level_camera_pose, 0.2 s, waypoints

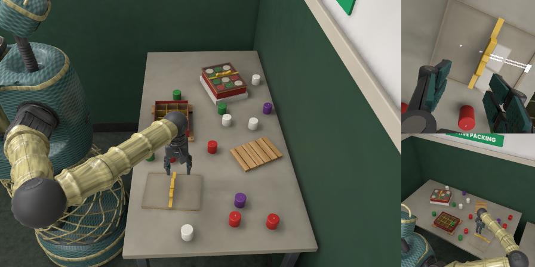R -75 991 805, 1 100 1, -100 1 -4, 62. Base. Camera 1098, 1 71 71, 100 -1 0
R481748451501600501400501496062 B500500500

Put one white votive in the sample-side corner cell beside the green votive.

R484750439501600500400501496062 B501500500
